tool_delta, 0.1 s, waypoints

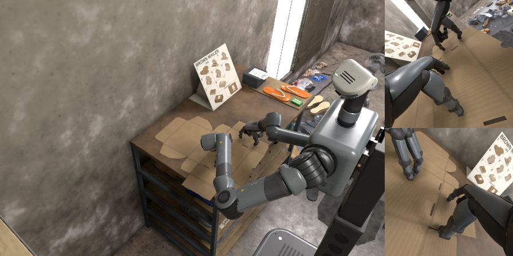R 292 1232 1238, -2 100 1, -69 -2 72, 47, tips 16 4 121, 28 91 125, 6 44 75, -13 40 67. L 140 1232 1118, 1 100 2, -49 2 -87, 96, tips 17 13 122, 29 -106 123, 6 -105 125, -18 -107 121. Base. Camera 1249, 0 68 73, 100 0 0

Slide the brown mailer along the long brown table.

R499495498503499500490t501508490i499489486m500499499r500500500 L499500497498501499500t500499500m500502501 B500500501
